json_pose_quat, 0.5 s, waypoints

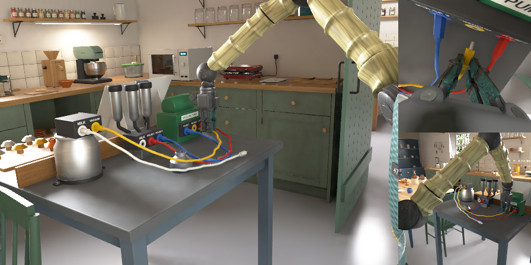R 616 -734 66, 0 0 -100, -58 -81 -1, 16. Camera 626 769 433, 2 -97 -25, -100 -1 -4
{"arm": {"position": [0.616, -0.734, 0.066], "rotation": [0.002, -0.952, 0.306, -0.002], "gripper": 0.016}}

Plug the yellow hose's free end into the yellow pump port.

{"arm": {"position": [0.626, -0.735, 0.068], "gripper": 0.000}}
